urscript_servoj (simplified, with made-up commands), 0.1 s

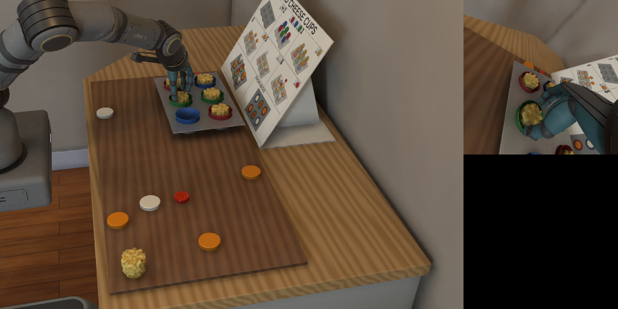R joints 41 45 65 106 -30 26 -25, 501 169 65, 0 0 -100, 56 83 0, 47, tips 12 9 105, 18 69 105, 3 69 106. Torso joints 532. Base. Camera 286 -1123 788, 22 79 -57, 97 -25 3
servoj([0.7071, 0.7791, 1.1398, 1.8436, -0.5209, 0.4616, -0.4375])
rq_move(106)
set_thumb([0.012, 0.009, 0.105])
set_index([0.018, 0.069, 0.105])
set_middle([0.003, 0.069, 0.106])
set_torso([0.532])
set_base([0.000, 0.000, 0.0000])

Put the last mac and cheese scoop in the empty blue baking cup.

servoj([0.8636, 0.7495, 1.2391, 1.9008, -0.4778, 0.4958, -0.4891])
rq_move(104)
set_thumb([0.013, 0.009, 0.105])
set_index([0.018, 0.068, 0.105])
set_base([0.000, 0.000, 0.0002])
